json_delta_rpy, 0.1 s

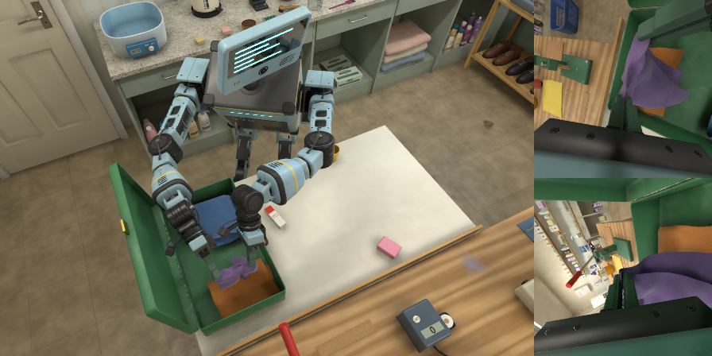R 809 21 197, 63 64 -44, -37 -26 -89, 4. L 755 116 202, 51 10 -85, -70 -52 -49, 3. Base. Camera 1172 267 1240, -57 -12 -81, -17 98 -3

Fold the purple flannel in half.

{"right": {"position": {"x": -5.0, "y": -3.3, "z": 13.6}, "rotation": {"roll": -0.2, "pitch": 0.3, "yaw": -0.2}, "grip": 0.06}, "left": {"position": {"x": -5.3, "y": -3.2, "z": 14.0}, "rotation": {"roll": -0.2, "pitch": 0.4, "yaw": -0.1}, "grip": 0.00}}
